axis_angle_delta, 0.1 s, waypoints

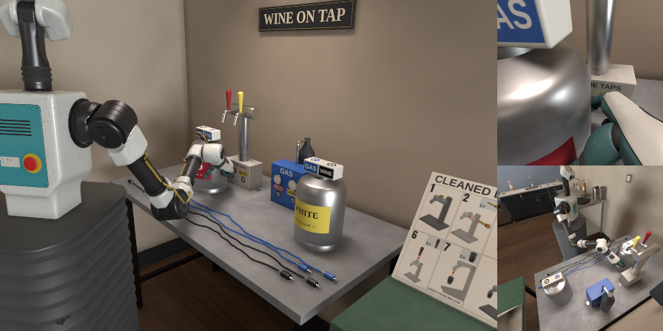R 644 -305 828, 42 47 -77, 74 -67 0, 96, tips 13 -12 123, 18 110 122, 6 105 125, -10 40 66, -21 39 60. Base. Camera -804 -656 1363, 94 14 -32, 15 -99 1

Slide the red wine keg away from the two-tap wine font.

position: 2.1 2.9 0.4; rotation: 0.13 -0.29 0.95 1.1; gripper: 9.4; thumb: 0.2 0.8 0.2; index: 0.6 -0.8 0.3; middle: 0.0 -0.4 0.0; ring: 0.0 0.0 0.0; little: 0.0 0.0 -0.1
base: 0.0 0.0 0.0
